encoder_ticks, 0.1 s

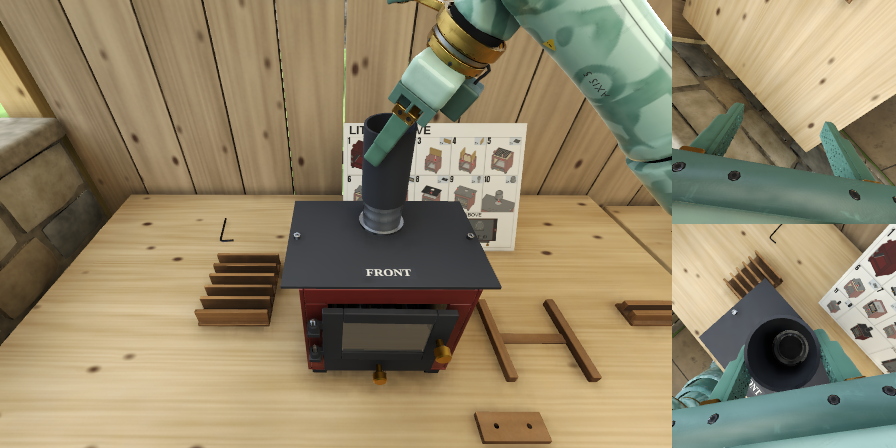R joints 96 24 -51 93 124 -123 -134, 555 -66 378, 28 40 -87, 87 -50 5, 65. L joints 63 86 -33 129 119 -121 17, 425 426 291, 37 19 -91, -80 -43 -42, 85. Torso joints 273. Base. Head 0 40. Camera 178 0 558, 76 0 -64, 0 -100 0
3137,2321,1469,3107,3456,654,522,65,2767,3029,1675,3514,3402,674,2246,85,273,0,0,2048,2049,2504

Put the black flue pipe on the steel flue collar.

3132,2322,1475,3084,3467,658,513,54,2767,3029,1675,3513,3402,673,2246,85,273,0,0,2048,2048,2505
